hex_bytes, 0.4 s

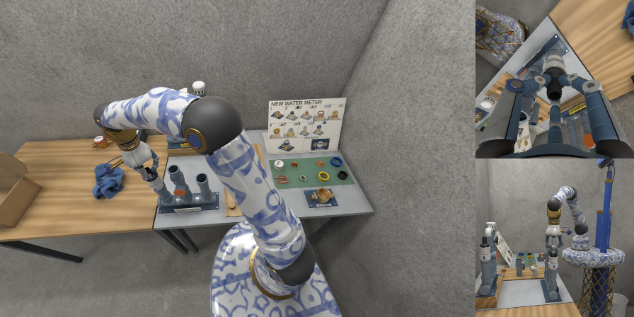R -323 536 359, -2 100 -1, -40 0 92, 14, tips 0 -15 146, 12 8 146, -13 9 145. Base. Camera 796, 0 78 62, 100 0 0

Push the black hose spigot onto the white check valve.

80180A75D800800800FF4800800800800800800800800800800800800
